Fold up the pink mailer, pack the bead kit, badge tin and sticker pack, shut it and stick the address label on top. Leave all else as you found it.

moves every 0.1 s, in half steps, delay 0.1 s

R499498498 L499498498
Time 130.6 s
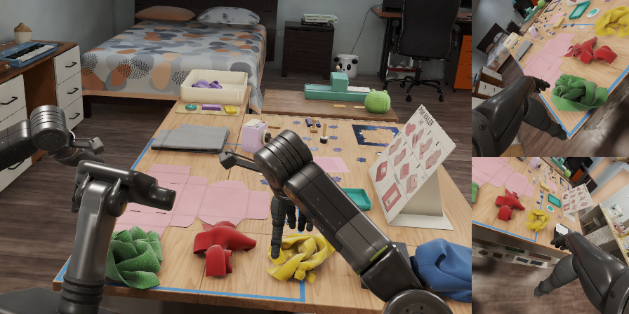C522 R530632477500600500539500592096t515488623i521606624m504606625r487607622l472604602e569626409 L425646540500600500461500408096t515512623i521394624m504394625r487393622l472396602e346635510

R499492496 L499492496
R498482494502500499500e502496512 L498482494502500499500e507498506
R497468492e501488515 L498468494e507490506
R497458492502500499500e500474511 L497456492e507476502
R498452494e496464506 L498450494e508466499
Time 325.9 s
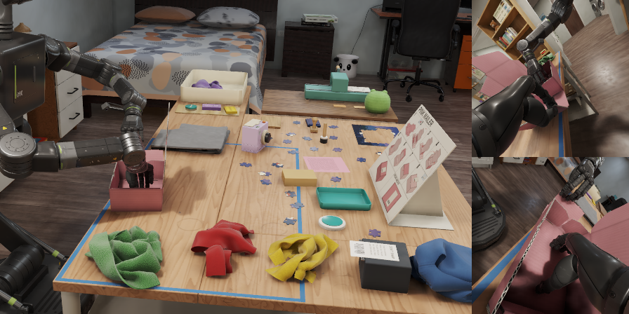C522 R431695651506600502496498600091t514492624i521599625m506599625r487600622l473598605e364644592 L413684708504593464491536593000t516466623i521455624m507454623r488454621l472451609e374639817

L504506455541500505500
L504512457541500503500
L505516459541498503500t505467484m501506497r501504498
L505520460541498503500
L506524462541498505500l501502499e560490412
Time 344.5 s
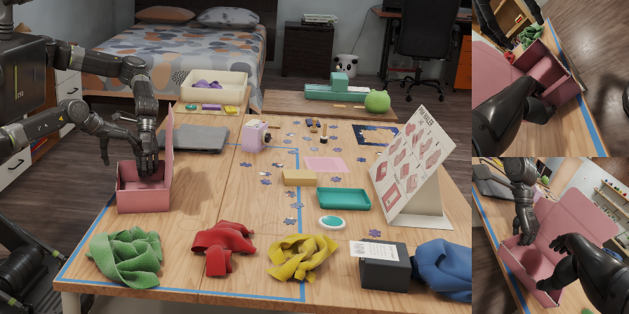C522 R420663648515598516585479549079t515499625i521594626m504594626r487595622l472596607e339634572 L430691682500600500490500600005t515459622i518439625m504439624r487440620l472441609e407628779

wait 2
Rt509505501i500505499m500502500
Rt538527498i502517495m500511499r500506499l500501500
Rt556554483i504536483m500529497r499515497l497508496
Rt547575464i505539478m500547485r497535488l492517489 Lt502475487i502524489l500501500
Rt509579453i504532476m501542482r496541480l490523483
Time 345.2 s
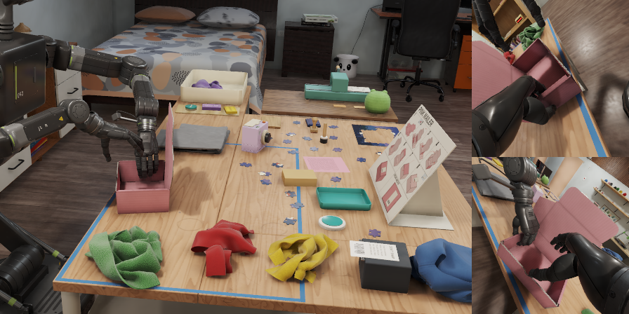C522 R421663648516598516584479549072t551522623i523611621m504606625r487601621l472598606e339634572 L430691682500600500490500600005t515459622i518439625m504439624r487440620l473441609e407628779

Rt485557463r497528484l490522480
Rt490525481m501510491r498511492 Li498521491
Rt494506496i498496505m500501499r499501499l498505494
Rt499490508i492471523m499470516r500486510l499500500
Rt489477513i490438531m499424513r503442516l503472516 Lt501475488i501523490
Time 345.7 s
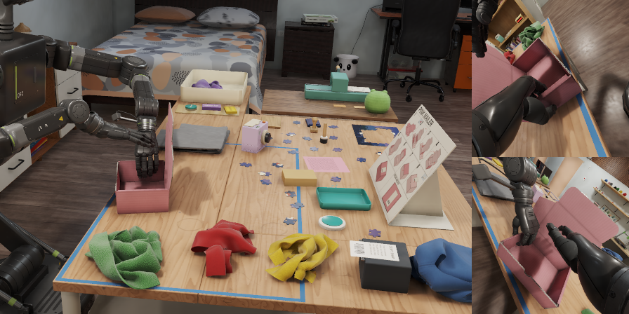C522 R421663648516598516584479549031t563599576i526642598m505649606r483639603l460621588e339634572 L430692682500600500490500600004t516459621i519439625m504440624r487441620l472442609e407628779

Rt478464511i494418521m501402476r506408488l512432508
Rt467457498i498432506m502427456r506419456l516422478 Li502524489
Rt472467493i501462497m502469459r504458451l512447459
R498498502t481479493i500490498l507482465
Rt493492497i500498500m501498493r501499493l504498487 Li499521491r500502500l500499500
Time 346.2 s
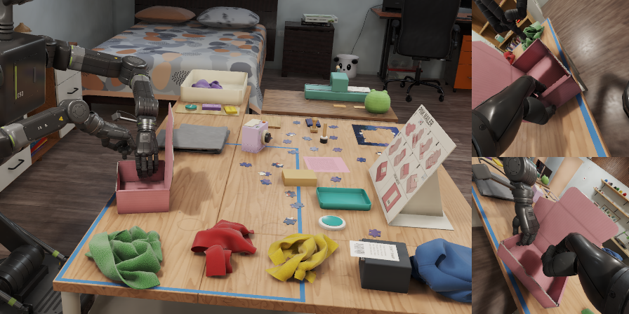C522 R421663648516598516584479549000t531554585i517552626m506544583r490541577l475540576e339634572 L430691682500600500490500600004t515459622i521440625m504440624r487441620l472442609e407628779

Rt498497499m500500495r500500495l501500495 Lt501476488i499520491
R496504521502510500500t498498498i500496499l500501496 Lt499483493i500516493m500506497r500501500
R490508548506522497500l500501497 Lt499489496i501514495m500505498
R488512567507530495500e530544531 Lt498492497i499510496m500503498r500501500
R490512571509530494500 Lt498494498i499509497m500502499
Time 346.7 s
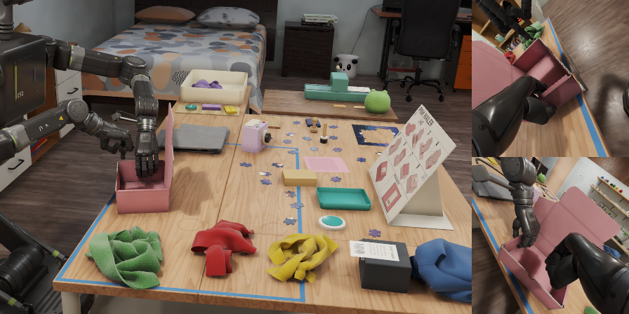C522 R420664652517597516588477543000t522545581i517549625m506544574r490540567l478539560e341637574 L430691682500600500490500599005t516460622i522440625m504440624r487441621l472441609e407628779

R490512571509528494500 Lt499495498i499508497r500500501
R490516569508524497500 Li499507497m500501499
R491522567506520497500 Lt499494498i499508497m500503499r500501500l500501500
R495528562504514497500 Li500508498m500502500r500502499
R497534551502508498500 Lt500494499i500507498
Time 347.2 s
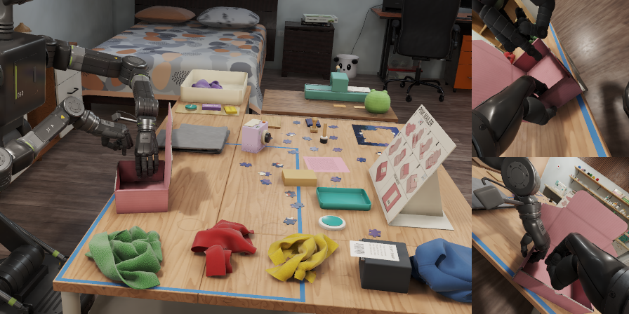C522 R418669670525595518594472519000t521545580i517548625m506544574r490540566l478539560e350652587 L430692682500600500490500600007t515462622i521440625m504440624r487440622l472441609e407628779

R499538541 Ll500501500
R498534525 Lr500501500
R498526511 Li499507498
R498520502 Ll500501500
R498526500e494504499
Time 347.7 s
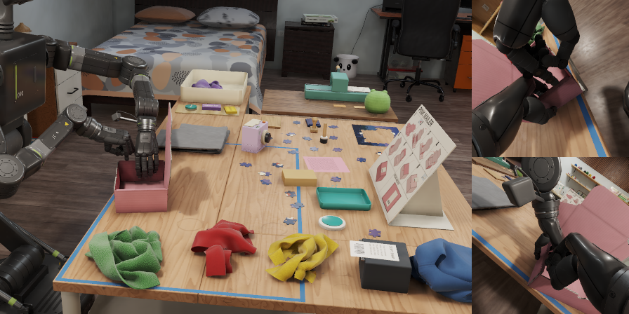C522 R418677679527594518594470516000t521545580i517548624m506544574r490540566l478539560e351660596 L430692682500600500490500600007t515462623i522440625m504440624r487441622l472442609e407627779

R498534500e493504497 Lt500493498r501502500
R498542498m501500500 Lm500502500l500501500
R498544498
Lr500502499
Rm500500501 Li500507498
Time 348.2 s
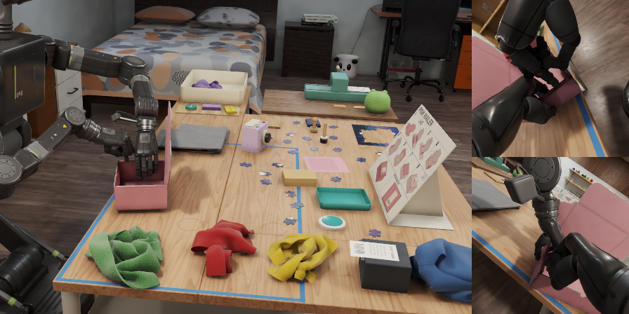C522 R418678679530593520593467515000t521545580i517548624m506543574r490540566l478539560e350661595 L430692683500600500490500599006t514462623i521441625m504441625r488442622l472443609e406628779

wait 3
Lt502494499i499505499r500501500l500501500
Lt502495499
Rm499501500 Lt502496499i499504499
Lm500501500
Lt501497499i500503499
hold
Lt501496499i500504499l500501500
Rm500500501
hold
R500534498 Lt501497499i500503499
R500514498 Lt500499500i500501500r500501500
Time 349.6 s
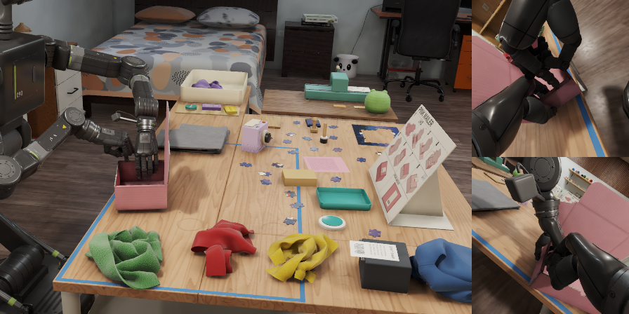C522 R417678679530593520593467515000t521545580i517548625m506543574r490540566l478539560e350661595 L430692682500600500490500600007t515463624i521441626m504441625r487443622l472445610e406628779

R502492498i500499500 Lt500501500i500499500m500499500r500499500l500499500
R502472500 Lt500501500i500498500m500498500r500498500l500498500
R500456500m501501500 Lt500502500i500498500m500497500r500497500l500497500
R496466501m501500500 Lt500502500i500497500m500497500r500497500l500497500
R496486501 Lt500506500i500494500m500494500r500493500l500493500
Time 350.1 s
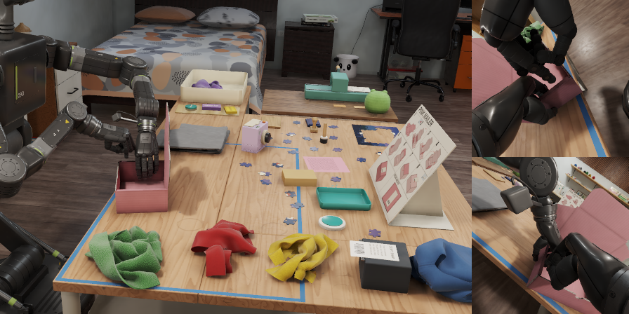C522 R418673679527595518594470516000t521544580i517547624m506544575r490540566l478539560e353659595 L430692682500600500490500600010t515465624i521440626m504440625r487441622l472443610e407628779

Lt500508500i500493500m500494500r500492500l500491500
hold
Ll500493500
hold
L496498503
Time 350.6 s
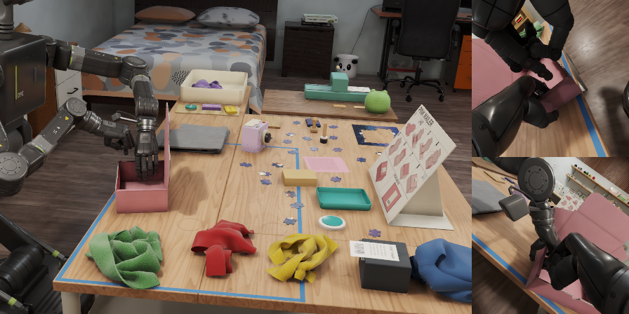C522 R418672679526595518594471516000t521544580i517547624m507544575r490540566l478539560e354658596 L430692682500600500490500600025t514473624i521432626m504433625r487432622l472433610e407628779

R500498498
hold
Lt501501500
L498500500
hold
R497488482498498502500 L498498498
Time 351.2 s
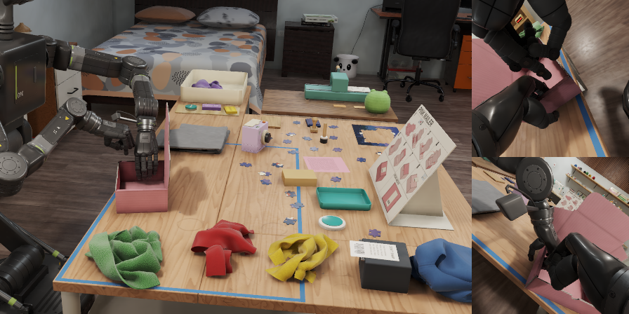C522 R418672678526595518594471516000t521544580i517547624m507544575r490540566l478539560e354658595 L430692683500600500490500600026t515474624i521432626m504433625r487432622l472430610e406628779

R495470450495492507500 L499498496
R498460421495486509500e475430425 L501498492
R500464411495480507500 L500498490
R502470408495478505500
R504474406494474503500 L498498498
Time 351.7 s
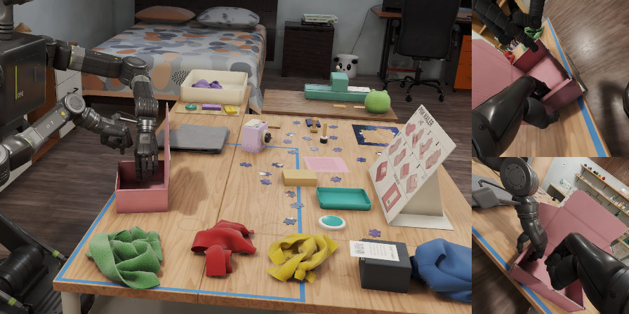C522 R418665662519597517593477527000t521544580i517547624m507544575r490540566l478539560e349647583 L430692681500600500490500600026t515474624i521432626m504433625r487432622l472430610e407628778

R506478406494472501500
R506482406495470497500
R507484403495470497500
R507484403495470497500
R508482405495468497500
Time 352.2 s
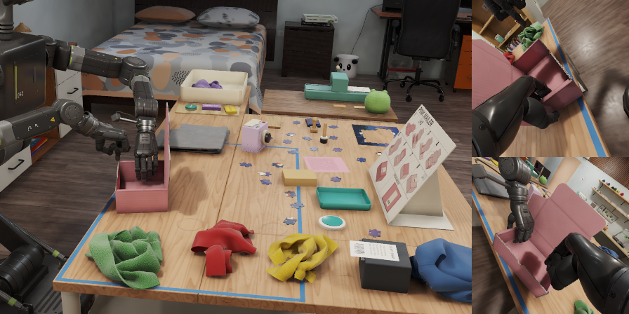C522 R420660636516597516583478551000t521544580i517547624m507544575r490540566l478539560e332630569 L430692681500600500490500600026t515474624i521432626m504433625r487432622l472430610e407628778

R508482407493468497500
R506486428495476497500
R502492467498486498500
hold
hold
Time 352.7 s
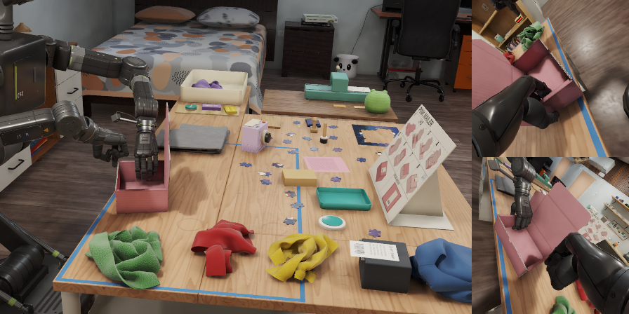C522 R421657619515597517571478567000t521544580i517547624m507544575r490540566l478539560e327625566 L430692681500600500490500600026t515474624i521432626m504433625r487432622l472430610e407628778

hold
hold
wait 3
L499496504500496500500t500496500i500507499m500504500r500506500l500506500
L499496506500494500500
L499494508500492500500m500505500r500506500l500506500
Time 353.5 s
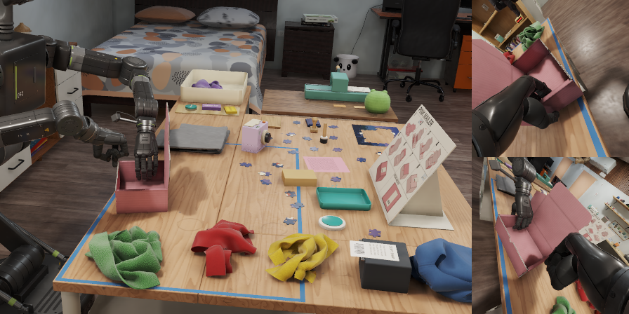C522 R421657619515598516571478567000t521544580i517547624m507544575r490540566l478539560e327625566 L430692681500600500489500599025t515473624i521433626m504433625r487433622l472431610e407628778

L499494508500492500500t500497500i500504500m500505500r500506500l500506500
R498498502 L499496506t500497500i500504500m500505500r500506500l500506500
Lm500505500r500506500l500506500
Lt499497500i500504500m500505500r500506500l500506500
Lt499496500i500504500m500505500r500501499l500506500
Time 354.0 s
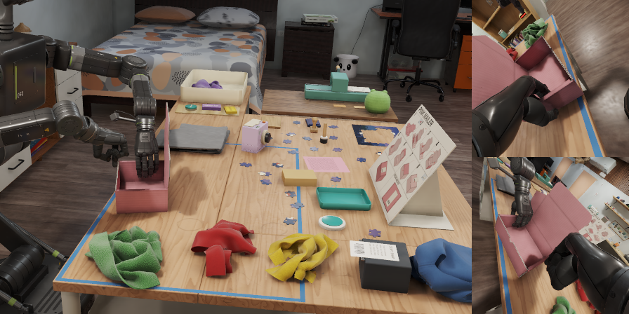C522 R421658619515598516571478567000t521544580i517547624m507544575r490540566l478539560e327625566 L430691682500600500485500599012t516468624i521442625m504441625r487443622l472441610e407627779

Li500504500m500505500
Lt500501500i500505500m500501500
Lt500498500i500501500m500501500l501502499
Lt501486496i499505498m500503498r500501500l501502499
Lt503474491i499510495m501506497r501502499
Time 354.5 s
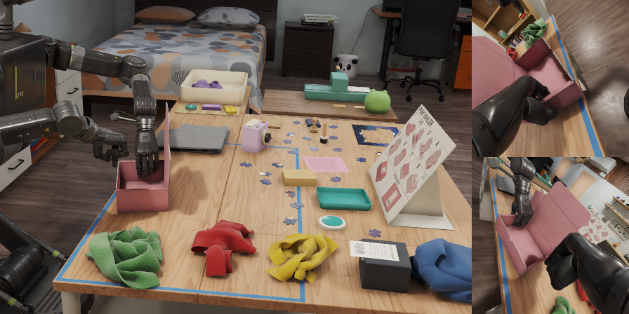C522 R421658619515598516571478567000t521544580i517547624m507544575r490540566l478539560e327625566 L430691682500600500485500599008t515468625i522446626m504445626r487444621l472447610e407627779

Lt504468485i499514493m501508495r501503499
L499498504t503470486i499515493m501509496
Lt503470487i498517493m500510496
Lt502471487
L500496502i497517492m500510495
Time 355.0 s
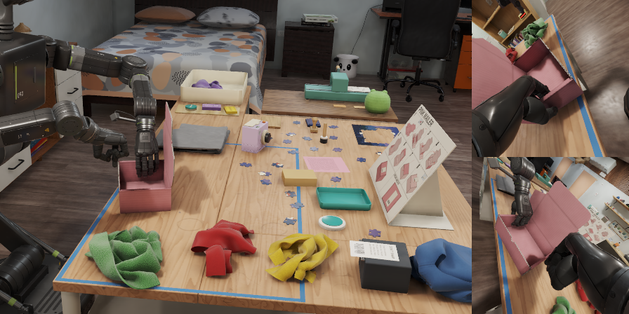C522 R421658619515598516571478567000t521544580i517547624m507544575r490540566l478539560e327625566 L430691682500600500485500599004t516464624i523445625m504446625r488445621l473447609e406627780

hold
hold
L517498515500504500500
L537498528500508500500
L547498534500508500500e499496506
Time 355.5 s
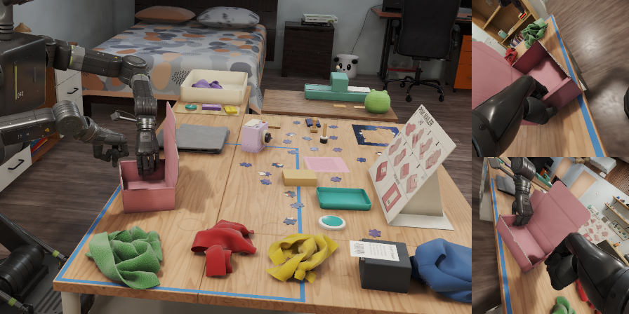C522 R421658619515598516571478567000t521544580i517547624m507544575r490540566l478539560e327625566 L431691683500600500486500599003t515464624i519445625m503446625r488446620l473448609e406627780

L546498532498508500500e499498504
L546496532500510498500
L544498533500510498500
L544498533500510500500
L547498534500508500500
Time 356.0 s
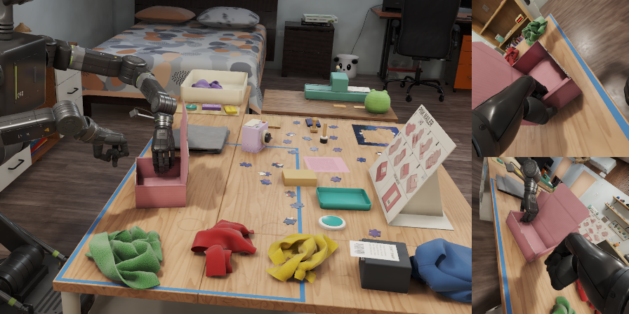C522 R421658619515598516571478567000t521544580i517547624m507544575r490540566l478539560e327625566 L444691692501600500495500600003t515464624i519445625m503446625r488446620l473448609e406628781

L546498532500508500500
L544498531500508500500
L528498519500506500500
hold
hold
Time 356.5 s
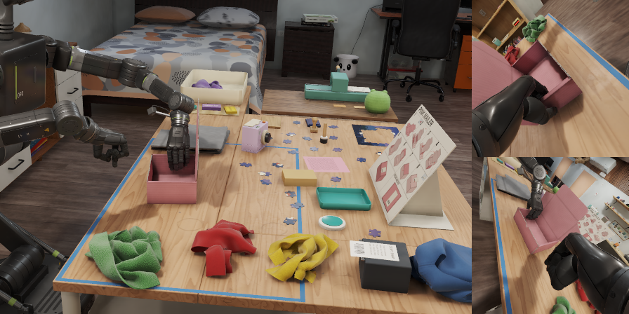C522 R422658619515598516571478567000t521544580i517547624m507544575r490540566l478539560e327625566 L455691699500600500502500600003t515464624i519445625m503446625r488446620l473448609e406629779

hold
L504496501500508498500
L513498502500518500500
L514498501500522500500
L512498500500520500500t501471487i500518492l500501500
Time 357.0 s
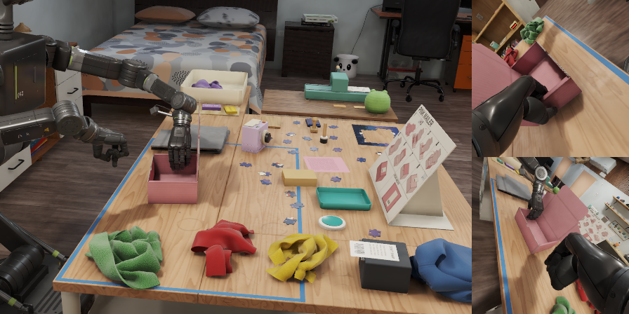C522 R421657619515598516571478567000t521544580i517547624m507544575r490540566l478539560e327625566 L456691699500600500508500600003t515464624i519445625m503446625r488446620l473448609e407630776

hold
L500496502500504500500
Lt502472487i503520491
hold
L500498502t501478491i502517493m501507497
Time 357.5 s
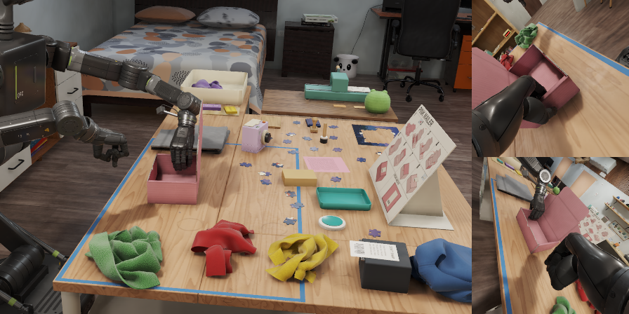C522 R421658619515598516571478567000t521544580i517547624m507544575r490540566l478539560e327625566 L458691699500600500517500599003t515464624i518444625m503446625r488447620l473449609e408630772

Lt499492498i496506498m500502499
Lt498499500i493498500m500499500
Lt499500500i495497500m500499500r500499500l500499500
Lt499500499i498497500m500498500r500498500l500498500
Lt500501499i499497500m500498500r500497500l500497500
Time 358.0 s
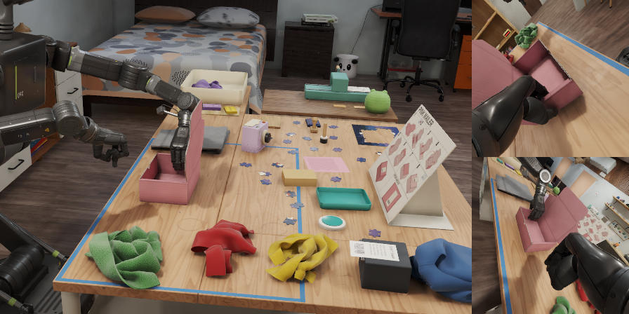C522 R421658619515598516571478567000t521544580i517547624m507544575r490540566l478539560e327625566 L458691699500600500517500599007t515467625i518444625m503445626r488446620l472448609e408630772

Lt500504499i499494500m500493499r500494500l500493500
Lt500510500i501489500m500486499r500490501l501488500
Lt500514500i502485500m500486500r500484501l500481500
Lt500512500i503487500m501486500r500488501
Lt500507500i503492500r499489500l500489500
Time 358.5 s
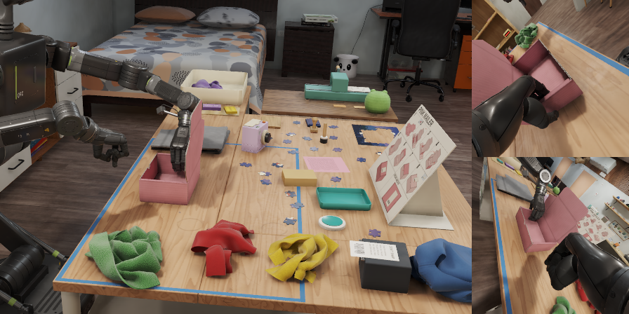C522 R421658619515598516571478567000t521544580i517547624m507544575r490540566l478539560e327625566 L458691699500600500517500599028t515475624i518433625m503432625r488435621l473435609e408630772

Ll500493500
hold
hold
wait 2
L498494502
L498470502
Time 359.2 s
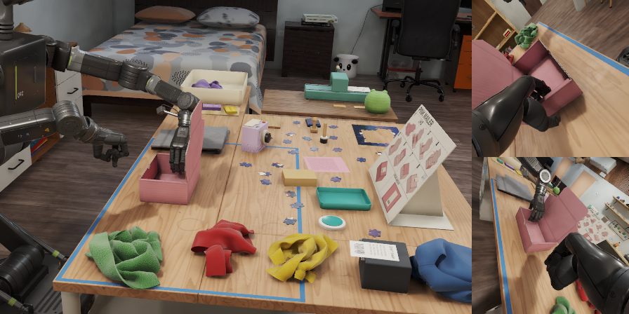C522 R421658619515598516571478567000t521544580i517547624m507544575r490540566l478539560e327625566 L458691699500600500517500599043t514482624i521425625m504424625r487424621l473422609e408630772

L498442502e506468511
L496430503500496498500e505462519
L493436505498492498500e501468526
L489446508496484499500
L488450510496476499500
